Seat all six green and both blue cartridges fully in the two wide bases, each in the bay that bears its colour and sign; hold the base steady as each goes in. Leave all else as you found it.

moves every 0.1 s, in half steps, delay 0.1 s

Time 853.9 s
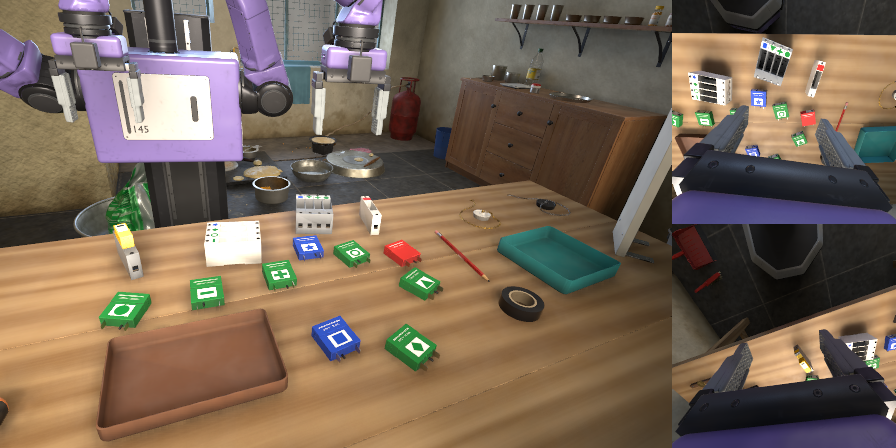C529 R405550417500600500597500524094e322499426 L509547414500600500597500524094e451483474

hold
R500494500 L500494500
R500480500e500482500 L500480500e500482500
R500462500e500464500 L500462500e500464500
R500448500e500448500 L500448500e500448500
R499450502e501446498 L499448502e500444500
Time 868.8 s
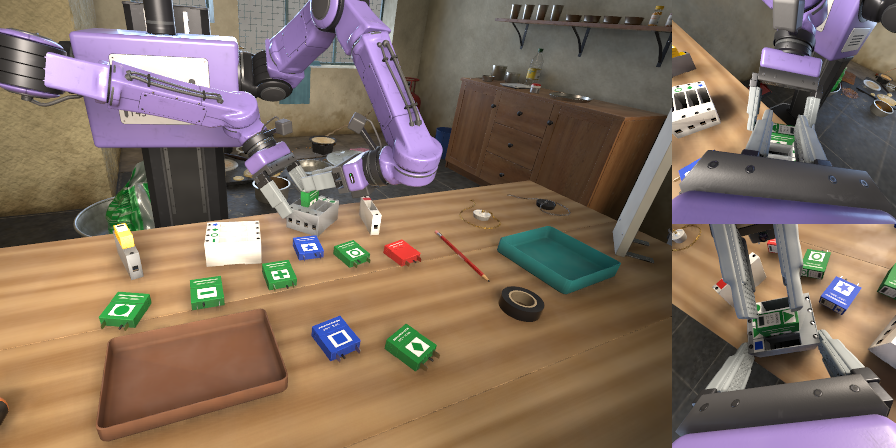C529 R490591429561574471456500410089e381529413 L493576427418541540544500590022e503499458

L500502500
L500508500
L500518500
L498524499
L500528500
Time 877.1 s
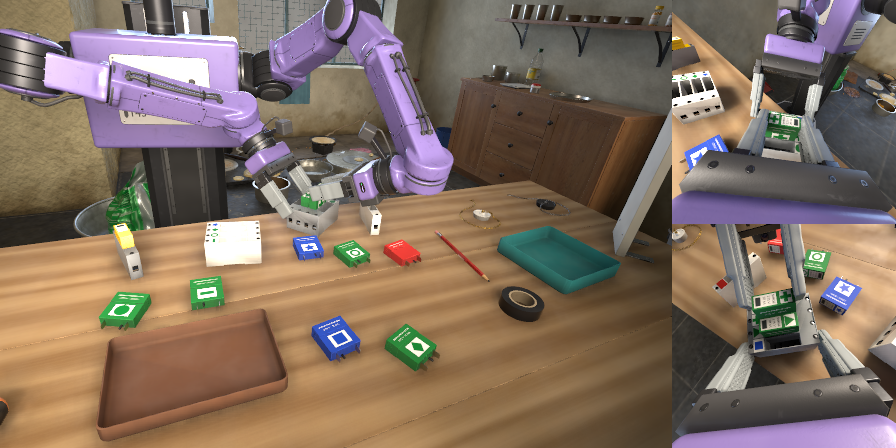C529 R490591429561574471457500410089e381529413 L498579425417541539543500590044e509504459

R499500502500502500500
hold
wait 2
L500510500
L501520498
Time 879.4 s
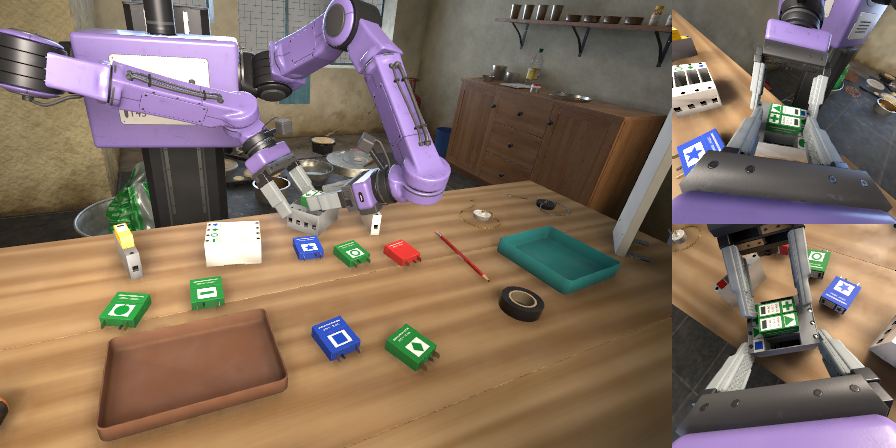C529 R490591429561574471456500410089e382529413 L498584425417541539542500591058e510507458

Le555520544
Le559528550
L500496500e556530551
L500486500e539518541
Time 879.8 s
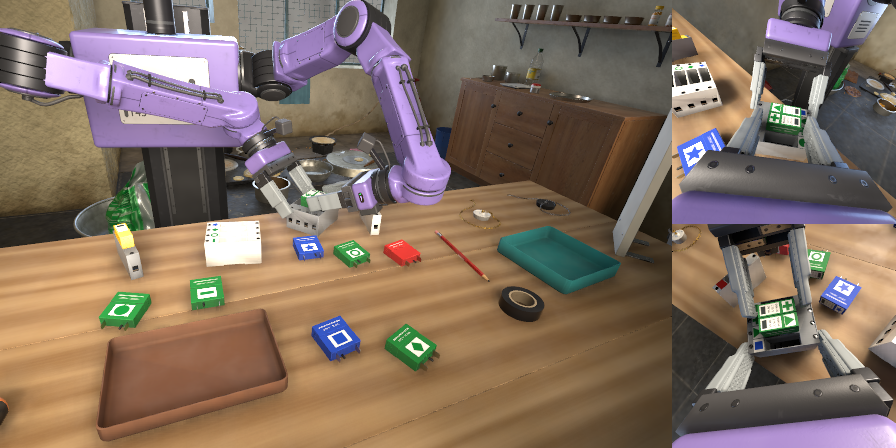C529 R490591429561574470456500410089e382529413 L498584425417541539542500591058e518510465

L500474500e522502529
L496460499499502497500e504482520
L491454497496506492500
R498500499 L474464489488516481500
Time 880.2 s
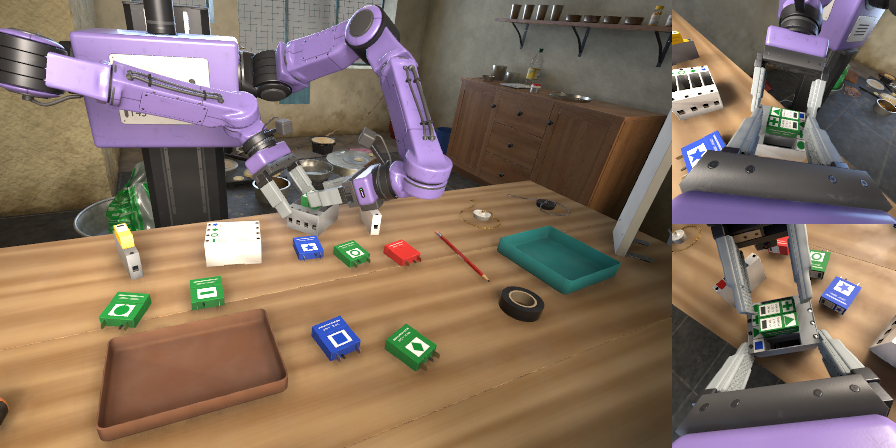C529 R490591429561574471456500410089e382529413 L498580425418541539543500590058e520509470

L459478478480528466500
L438490458466542450500
L426496439454554438500
L417500416440560433500
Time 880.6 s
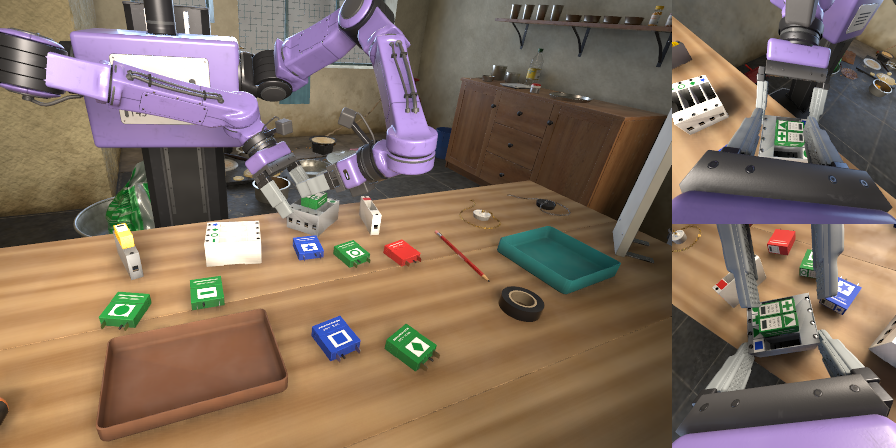C529 R490591429561574471456500410089e382529413 L491576421434560545556500583058e511499467

L410502397432564432500e386426469
L405506376424566438500
L398510359420566445500
R500500500 L386518345412566453500
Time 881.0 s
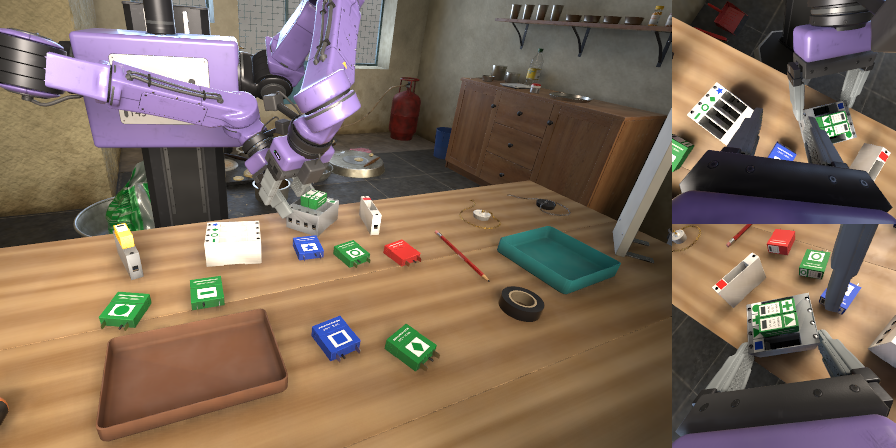C529 R490591429561574471456500410089e382529413 L477577405476591533581500558058e493489461

L373524334410566461500
L356528328407566470500
L347528329406564478500e388508464
L350528347415558488500
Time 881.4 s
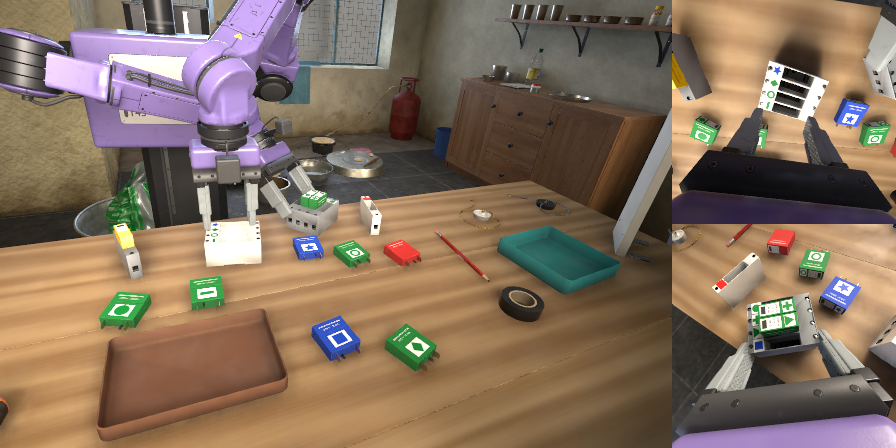C529 R490591429561574471456500410089e382529413 L458581379503599490597499525058e474487455

L365526375427548496500
L400520415449534500500
L437516449468522502500
L469508474482510502500
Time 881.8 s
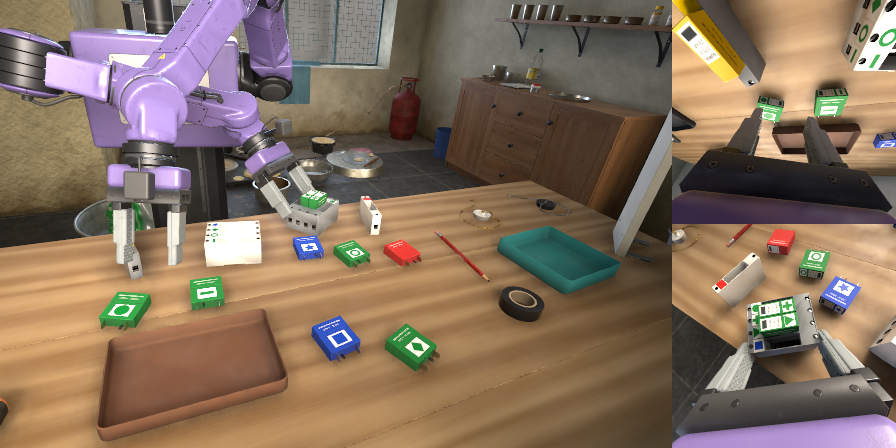C529 R490591429561574471456500410089e382529413 L438585359500589455600499499058e462491450

hold
hold
hold
hold
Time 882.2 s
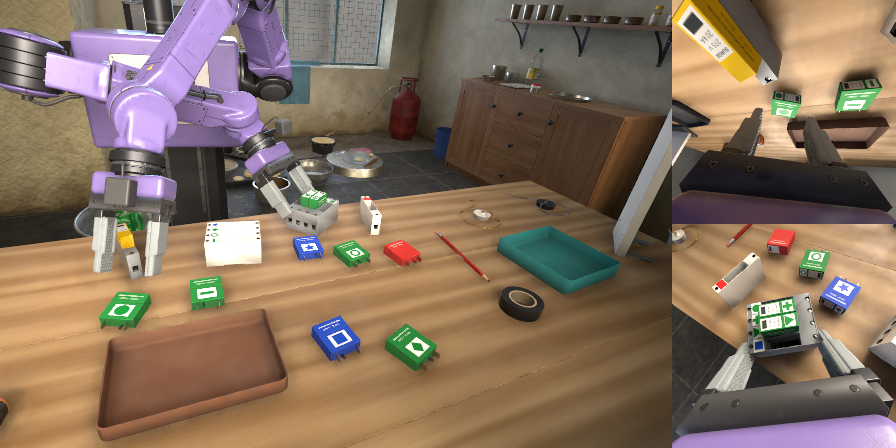C529 R490591429561574471456500410089e382529413 L436586357498587450600500496058e460491450

L503512499
L503524499
L504542499
L502552501
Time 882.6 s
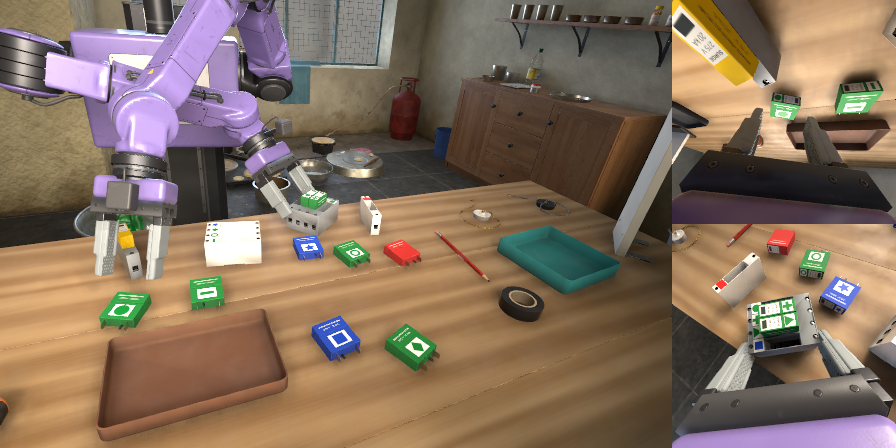C529 R490591429561574471456500410089e382529413 L436588357498587450600500496058e460492449

L502552501
L502546501
L500530500
L500516500500500500472
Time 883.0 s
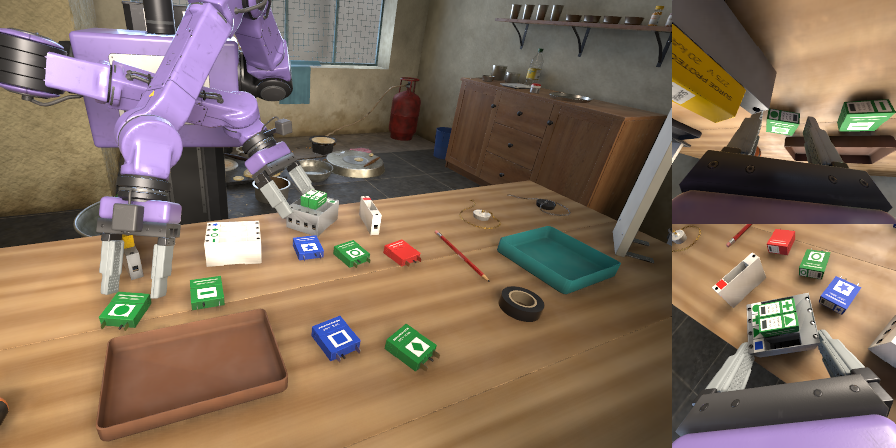C529 R490591429561574471456500410089e382529413 L436596357498587450600500496058e458495446

hold
L499502502
hold
L499500502
L499492502
L501476503
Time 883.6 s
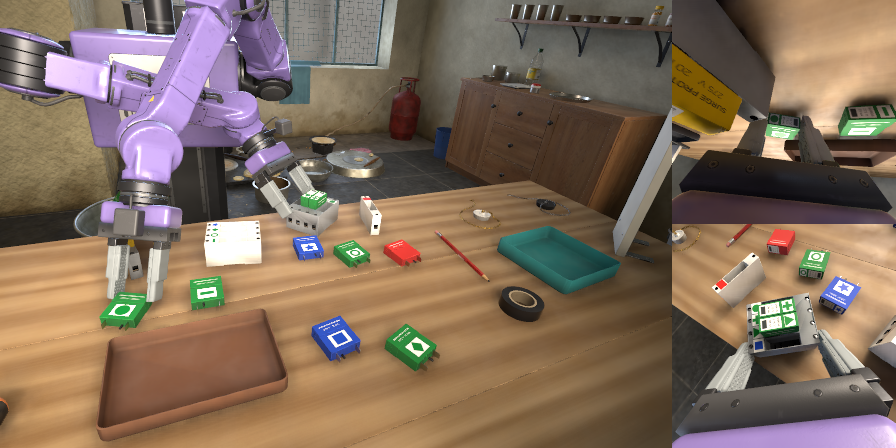C529 R490591429561574470456500410089e382529413 L436596357498586450600500496044e457496446

L507444504502498501500
L519410513506494500500
L549386536521486501500e569448545
L582374564535474502500e589444556
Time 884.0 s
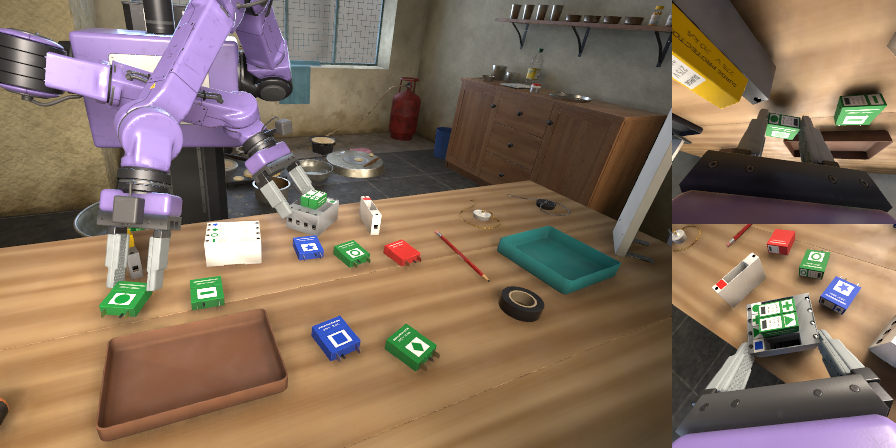C529 R490591429561574471456500410089e382529413 L438588358499587451600500498044e462490451

L622368601556460504500e606446566
L647368633571448509500e605454570
L658380656583440518500e602468567
L653400665587436524500e597484557
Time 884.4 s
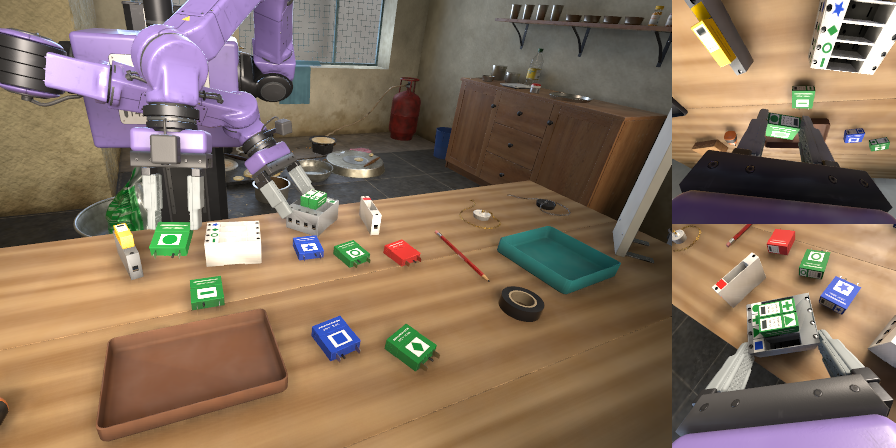C529 R489591429561574471456500410089e382529413 L456568374504597477598501520044e478482462

L643438663586436532500
L631474655584436539500
L620506643581436547500
L611524631577434554500
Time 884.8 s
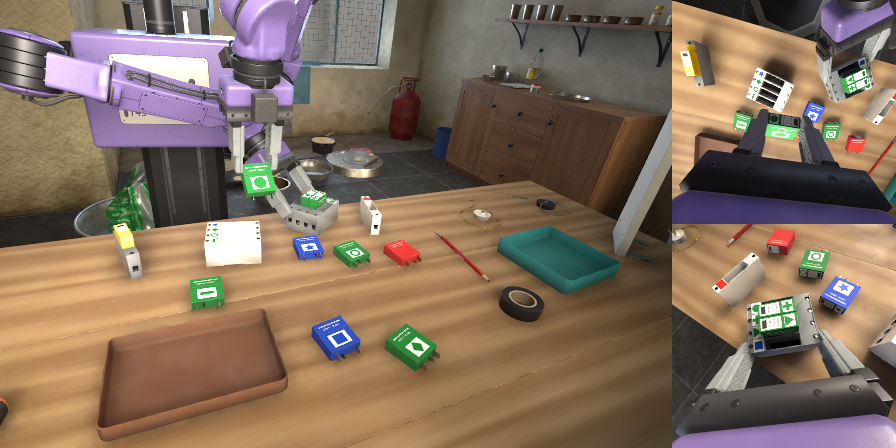C529 R489591429561574470456500410089e382529413 L478558399485597520584502554044e493483469

L602532615570436560500
L595534598561436563500
L586536576549444559500
L572534556539452552500
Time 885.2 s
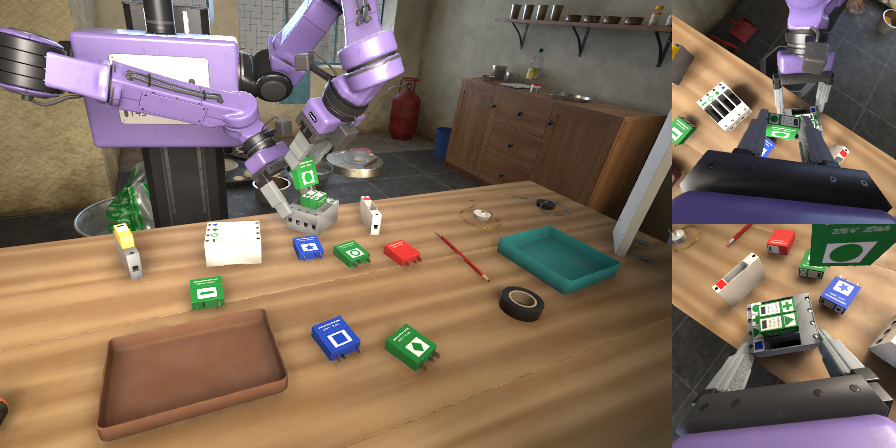C529 R490591429561574471456500410089e382529413 L493562417446574540560501580044e510492472

L552528535526468536500
L531520519515480524500
hold
L505504504
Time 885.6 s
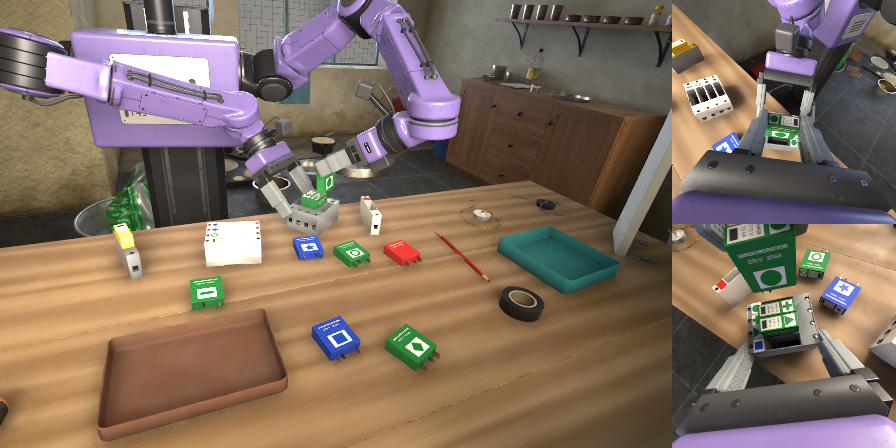C529 R490591429561574471456500410089e382529413 L502567423425555537544500590044e517500473

hold
hold
L498506499502502501500
L498514499
L498522499
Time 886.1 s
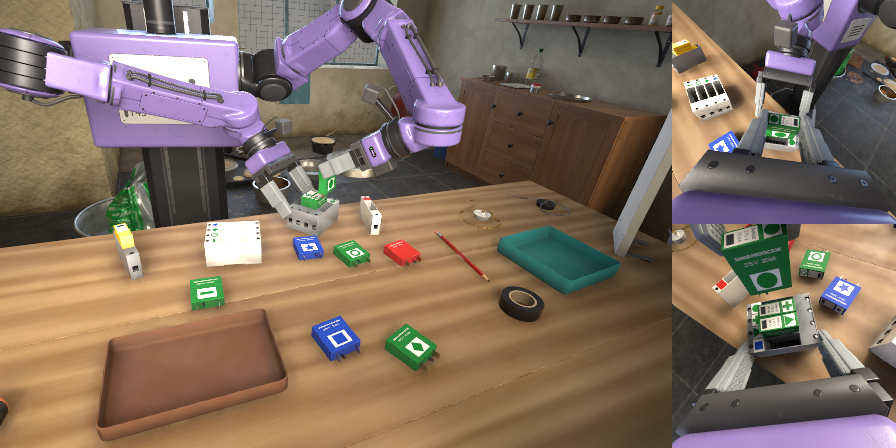C529 R490591429561574471456500410089e382529413 L502567423424554537544500590044e517501473

L498528499
L500530500500502500500
L500530500
L500530500
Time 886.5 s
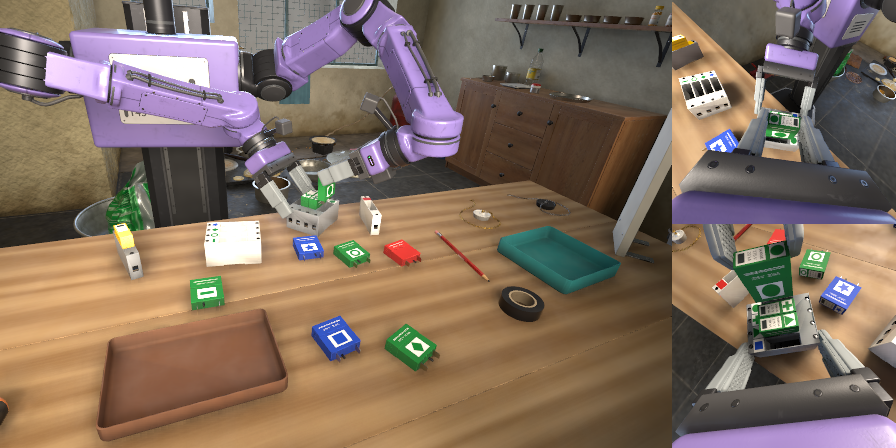C529 R490591429561574471456500410089e382529413 L502572423424553538545500590044e517503471

L500530500
L500532500
L500530500
L500522500
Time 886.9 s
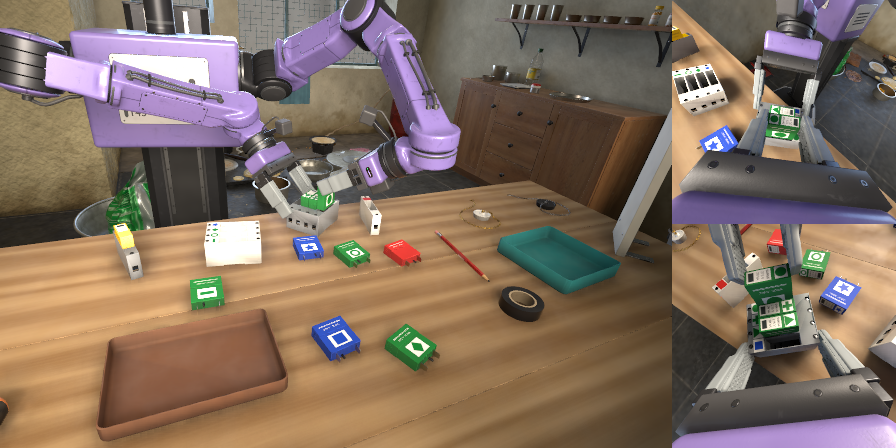C529 R490591429561574471456500410089e382529413 L502576423424553538545500589044e518505469

hold
L500504500
hold
hold
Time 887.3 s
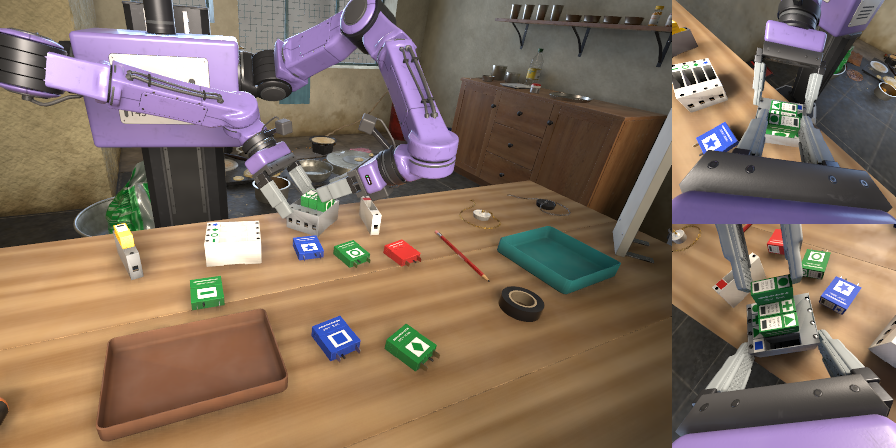C529 R490591429561574471456500410089e382529413 L502579423424553538545500589044e518506469

L500510500
L500522500
L500530500
L500534500
L500532500
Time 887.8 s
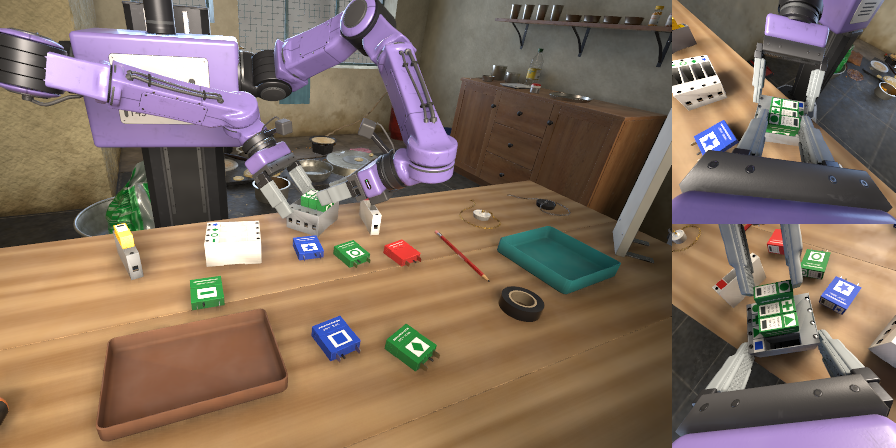C529 R490591429561574471456500410089e382529413 L502581423424553538545500589044e518507467

L499532502
L499530502
hold
hold
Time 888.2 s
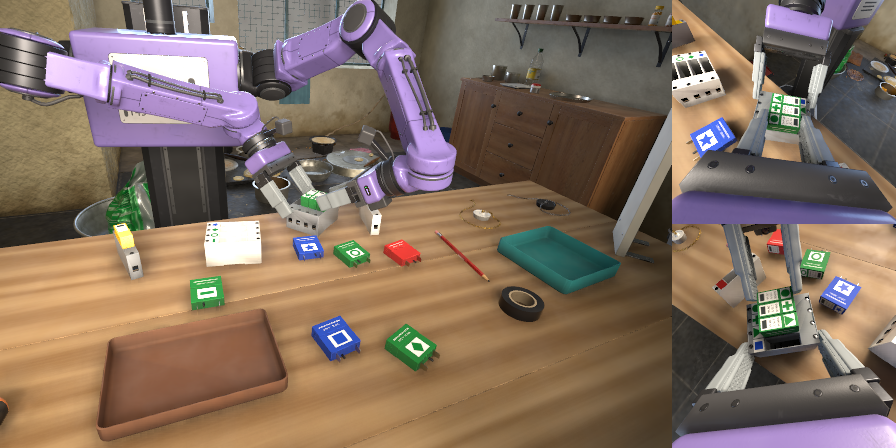C529 R490591429561574470456500410089e382529413 L502583423424552538545500589044e518509466

hold
L500510500e506500508
R500500500500500500510 L500502500499500497514e505496510
L500500500
L500496500499500497500
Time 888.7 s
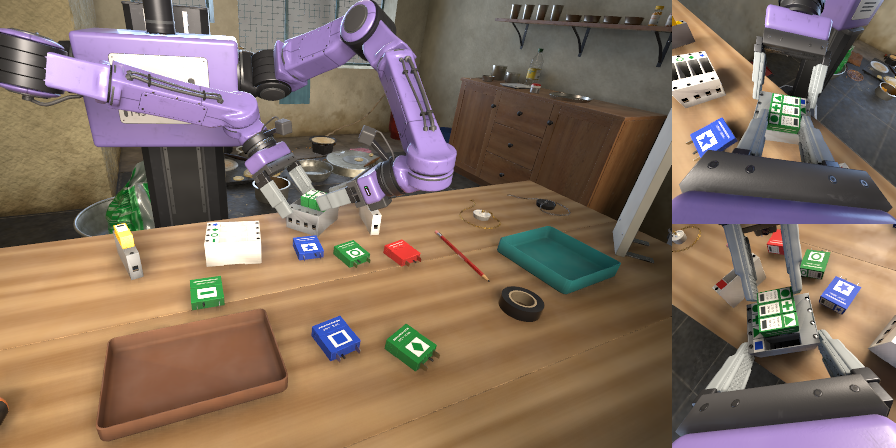C529 R490591429561574470456500410094e382529413 L502584423424552539545500589058e519509467

hold
R497494501
R500476500
R500452500 L501500498
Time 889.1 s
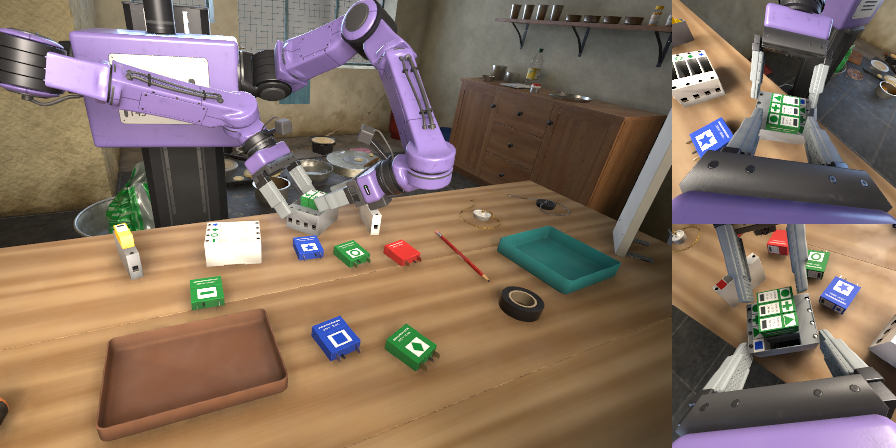C529 R489591429561574470456500410094e381528413 L502583423424553538545500589058e519508468

R500416500 L500496500
R493394496 L498492499499500497500
R463396472 L495486502495500490500
R426416443 L490486503488500475536
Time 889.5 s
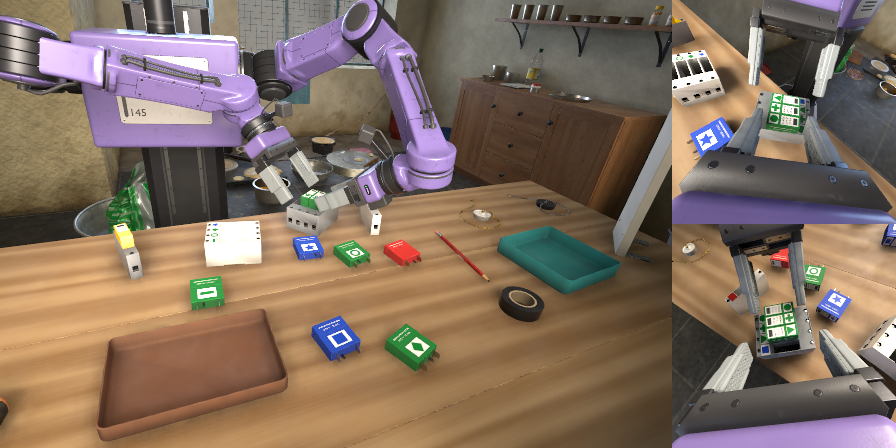C529 R489578429561574470456500410094e378521413 L502583423425554538545500589058e518507468

R389448411 L483488507474500447500
R367474395 L476492509460498419500
R373492401 L474494514448500400500
R394500419 L478496516443500394500
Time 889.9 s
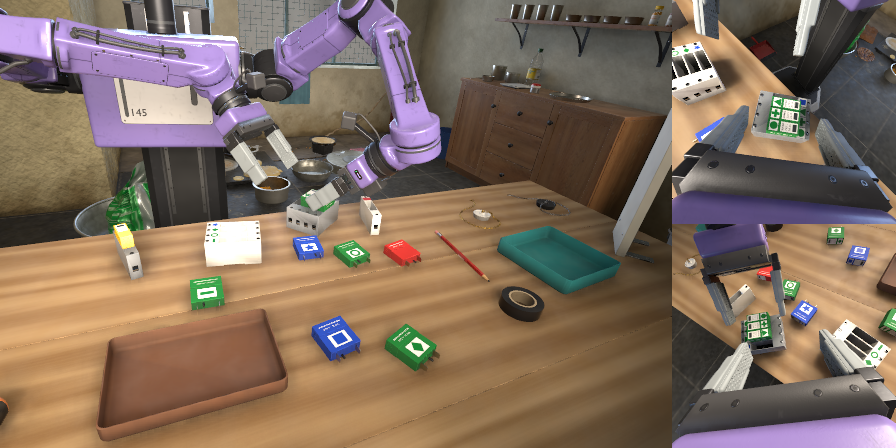C529 R473569415561574470456500410094e357519406 L499581424443577529544498590094e510489478

R433502449 L485496514449500408500
L490498509461500429500
L496500505476500458500
hold
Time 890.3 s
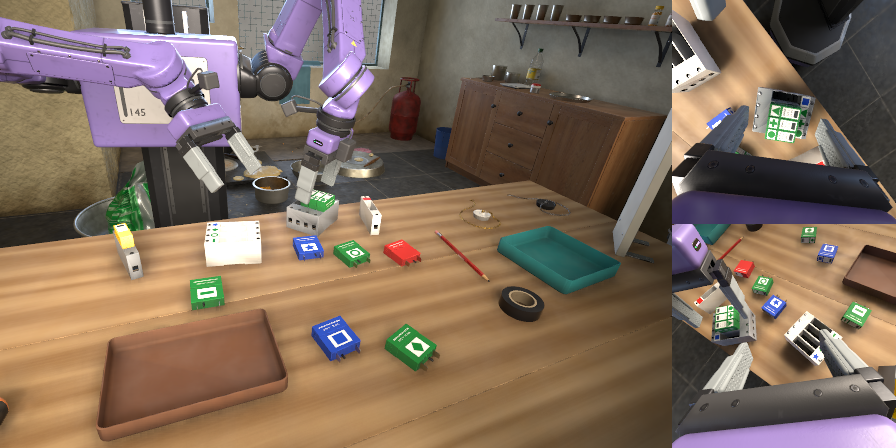C529 R462569407561574470456500410094e348520405 L496581426488599506544500590094e491473488

L500500500496500492500
hold
hold
hold
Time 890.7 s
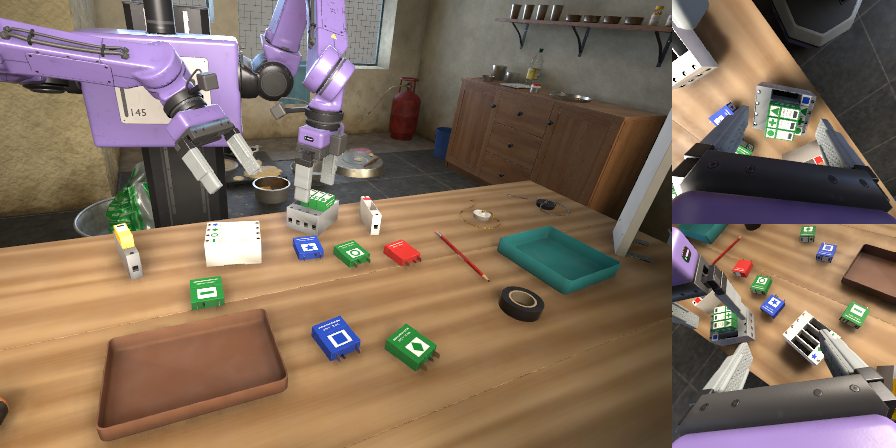C529 R463570407561574470456500410094e348520405 L496581426494600503544500590094e488472488

L498512499e510506495
L498526499
L498544499
L498552499
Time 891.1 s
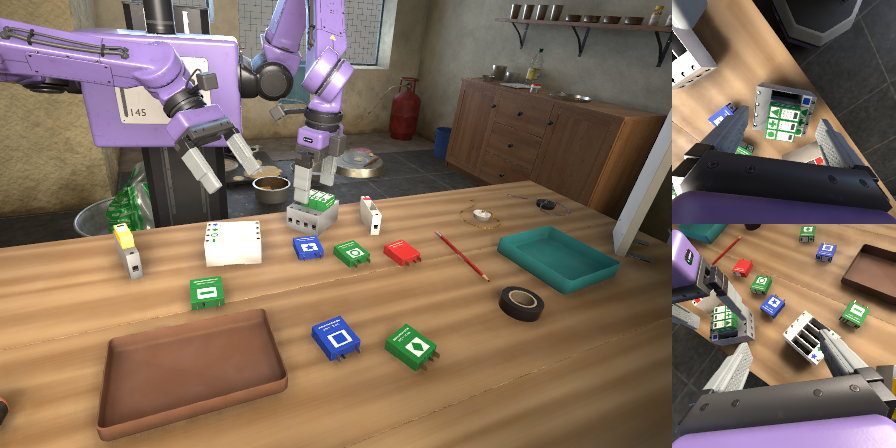C529 R462570407561574470456500410094e348520405 L496583426494600503544500590094e490473487

L500552500
L500546500500502500484
L500530500
L500520500
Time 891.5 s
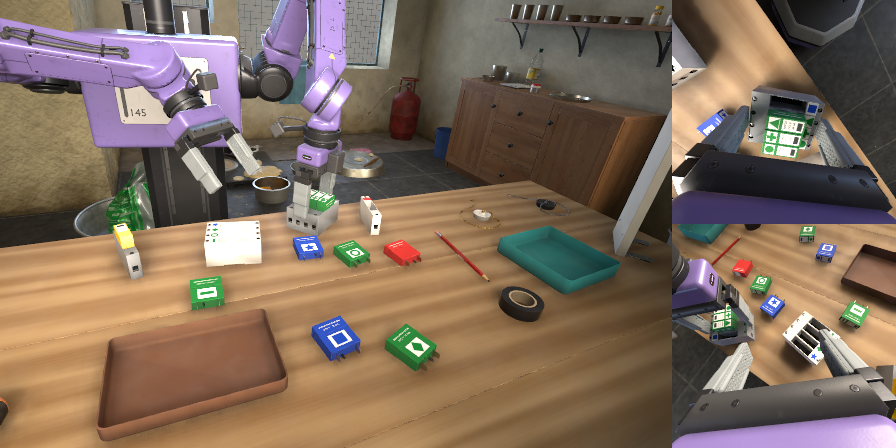C529 R462569407561574470456500410094e348520405 L496589426494600503544500590090e491475482

hold
hold
L500520500499504502500
L500520500499508502500
L500520500499524502500
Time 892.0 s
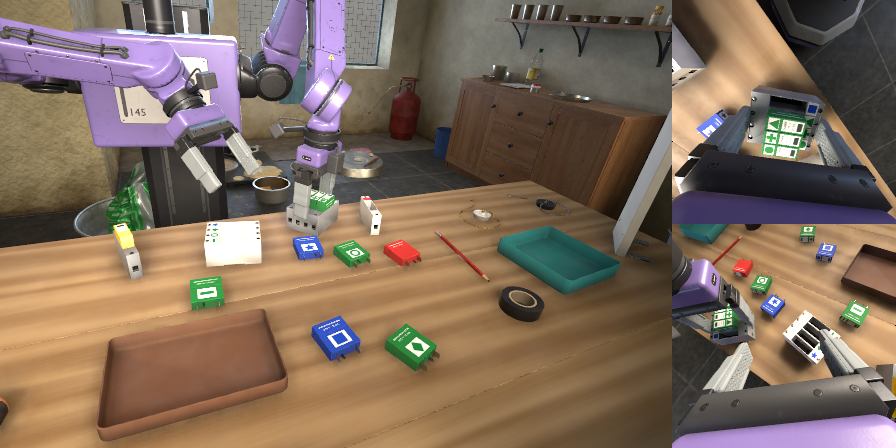C529 R462569407561574470456500410094e348520405 L496589426494600503544500590090e491475482

L500520500499544502500
L502520501500570500500
L501520503502590501500e544522502
L501520503502606501500e552526503
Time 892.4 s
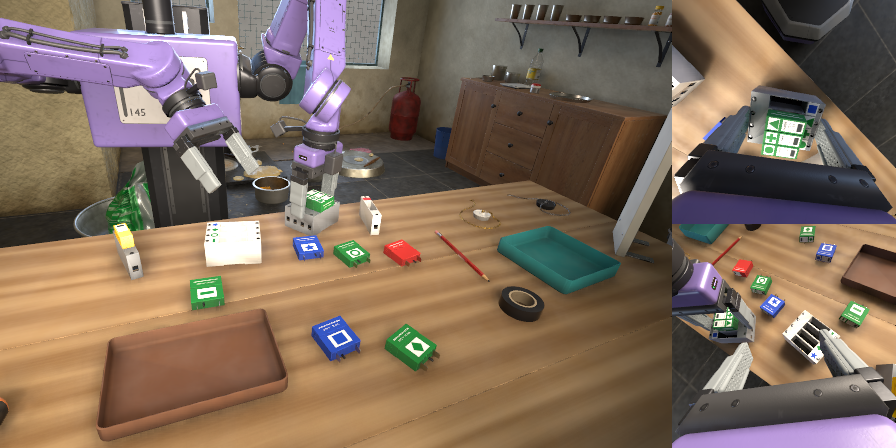C529 R462569407561574470456500410094e348520405 L496589426495600504564500577090e495477483

L503520503502614501500e555530506
L503520503502618501500e556530504
L503520503502620501500e553532506
L503520503502620501500e553534506
